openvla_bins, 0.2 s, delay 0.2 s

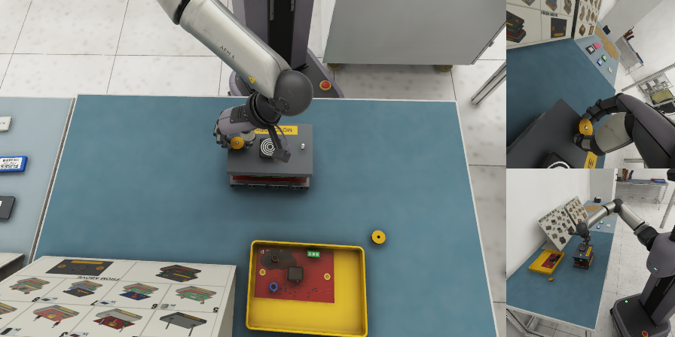R -33 -51 722, 4 37 93, -99 -12 9, 22, tips 13 21 105, 20 56 105, 5 56 105, -9 36 47. Base. Camera 775, -5 -36 -93

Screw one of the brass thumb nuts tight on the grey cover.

128 128 128 126 106 71 98 128 127 128 128 128 128 128 129 128 128 128 128 128 128 128
